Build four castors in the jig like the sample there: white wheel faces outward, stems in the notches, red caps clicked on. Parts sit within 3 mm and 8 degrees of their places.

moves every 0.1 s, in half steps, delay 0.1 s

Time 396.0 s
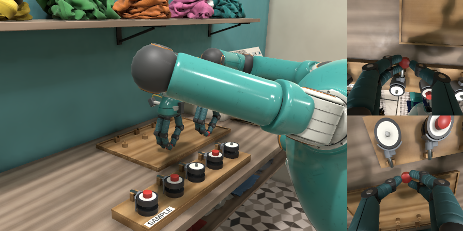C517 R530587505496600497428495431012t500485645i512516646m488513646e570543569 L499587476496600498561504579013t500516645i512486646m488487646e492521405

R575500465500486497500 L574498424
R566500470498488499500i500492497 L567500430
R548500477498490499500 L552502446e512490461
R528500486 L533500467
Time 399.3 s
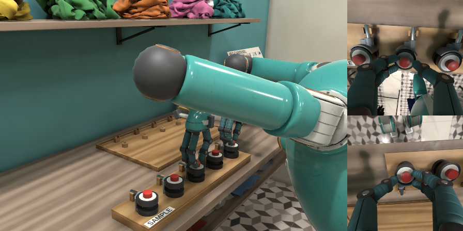C517 R547590496499600496436496423027t500477646i512522647m488522647e569545569 L517590456496600499561503579028t500523645i512478647m488479646e495519387

R518488522 L519488525
R519506525 L520504526
R510516513 L509516515
R503520502 L502522501
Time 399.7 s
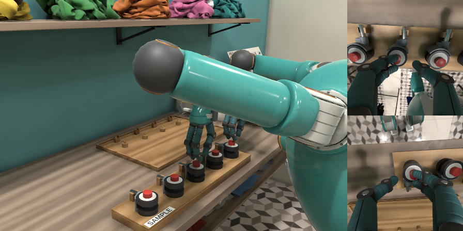C517 R551588500497600497436495423027t500477646i512522647m488522647e573543572 L520588461497600497561504579028t500523645i512478647m488478646e494518393

R501524498 L500522497
R500528500m500502501 L500526497i500498501m500498501
R499526502i500505502m500505502 L500526500i500497502m500497502
R497524500i500508504m500508504 L500528500500500497500m500496503
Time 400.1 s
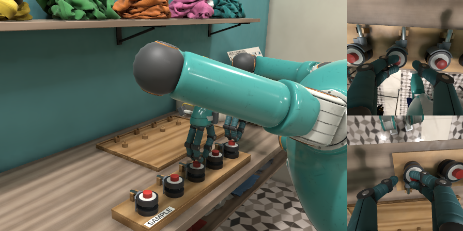C517 R551590500495600496437494423021t500477646i512516644m488515643e574544573 L520589461496600497561505579026t500523645i512480644m488480644e494519394

R499524502i500510504m500510505 L498528499i500496503
R498510503i500512505m500512506 L498516499i500496504m500495504e501500496
R498486503i500513505m500514506 L498492499
R492476494i500513505m500514506 L492482491i500496504m500495504
